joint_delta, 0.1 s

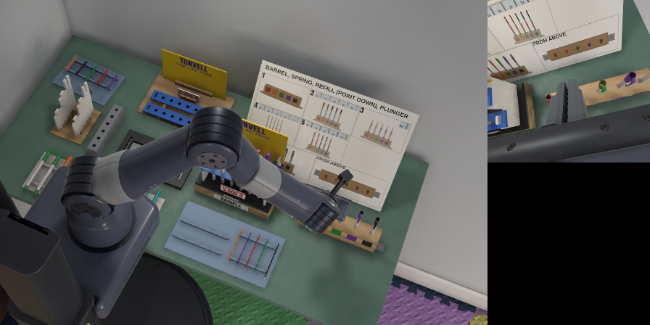R joints 72 52 81 55 49 68, 354 -465 174, 64 2 -77, 3 -100 0, 3. Torso joints 572. Base. Camera -488 -543 1689, 48 17 -86, 41 -91 4

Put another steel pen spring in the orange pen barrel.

R497514489505495497497
